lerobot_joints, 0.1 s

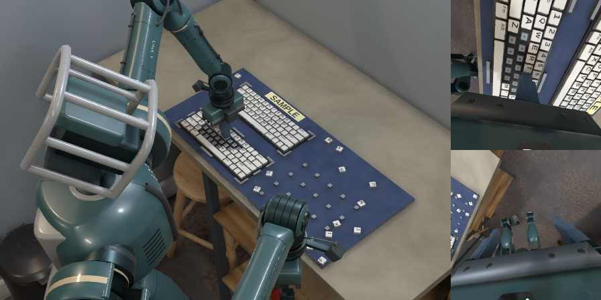R joints 120 41 -95 109 -63 97 -111, 389 -147 289, 0 0 -100, 0 -100 0, 110. L joints -11 130 -49 119 119 -25 125, 227 507 33, 0 1 -100, 76 64 0, 0. Torso joints 373. Base. Camera 385 -846 1395, -8 68 -72, 100 4 -7
{"right_j1.pos": 120.3, "right_j2.pos": 40.6, "right_j3.pos": -94.7, "right_j4.pos": 108.5, "right_j5.pos": -63.4, "right_j6.pos": 96.9, "right_j7.pos": -111.4, "right_grip.pos": 100, "left_j1.pos": -10.6, "left_j2.pos": 129.7, "left_j3.pos": -48.9, "left_j4.pos": 119.5, "left_j5.pos": 119.3, "left_j6.pos": -24.7, "left_j7.pos": 125.2, "left_grip.pos": 0, "t1.pos": 372.6, "forward.pos": 0.0, "left.pos": 0.0, "turn_left.pos": 0.0}

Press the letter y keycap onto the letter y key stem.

{"right_j1.pos": 120.3, "right_j2.pos": 40.3, "right_j3.pos": -94.7, "right_j4.pos": 108.2, "right_j5.pos": -63.3, "right_j6.pos": 97.0, "right_j7.pos": -111.4, "right_grip.pos": 100, "left_j1.pos": -11.2, "left_j2.pos": 128.5, "left_j3.pos": -48.9, "left_j4.pos": 119.0, "left_j5.pos": 118.8, "left_j6.pos": -24.0, "left_j7.pos": 125.2, "left_grip.pos": 0, "t1.pos": 371.9, "forward.pos": -0.1, "left.pos": 0.0, "turn_left.pos": 0.0}
